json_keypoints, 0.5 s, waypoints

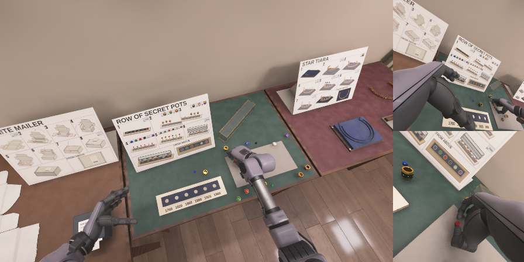R 472 -302 4, 0 0 -100, 97 26 0, 7, tips 16 30 107, 22 61 108, 5 44 72, -11 40 64, -27 38 58. L 369 170 236, 9 -90 -43, -95 -20 22, 96, tips 15 12 123, 26 -105 124, 5 -106 125, -16 -106 122, -40 -102 103. Base. Head -17 60. Camera 223 -20 877, 47 -15 -87, -30 -96 0
{"right": {"points": [472.4, -302.0, 124.2, 459.3, -305.6, 4.2, 485.5, -298.7, 4.2], "thumb": [16.1, 30.3, 107.1], "index": [22.2, 61.3, 107.8], "middle": [5.0, 43.6, 72.0], "ring": [-11.3, 40.0, 64.1], "little": [-27.1, 37.5, 58.2]}, "left": {"points": [358.4, 277.9, 288.4, 313.3, 158.7, 249.4, 424.0, 181.7, 223.5], "thumb": [15.1, 12.0, 123.1], "index": [25.9, -105.4, 124.4], "middle": [5.0, -106.2, 125.3], "ring": [-16.1, -106.3, 121.7], "little": [-39.7, -102.0, 103.2]}, "base": [0.0, 0.0, 0.000], "head": [-0.300, 1.050]}

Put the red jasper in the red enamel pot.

{"right": {"points": [472.2, -302.1, 128.0, 462.5, -304.8, 8.1, 481.8, -299.7, 8.0], "thumb": [15.7, 34.4, 106.8], "index": [21.9, 57.5, 107.7], "middle": [5.0, 43.6, 70.7], "ring": [-11.4, 40.1, 62.3], "little": [-27.1, 37.5, 57.0]}, "left": {"points": [358.4, 277.8, 288.8, 313.2, 158.7, 249.6, 423.9, 181.7, 223.6], "thumb": [15.0, 11.9, 123.1]}, "base": [0.0, -0.1, 0.000]}
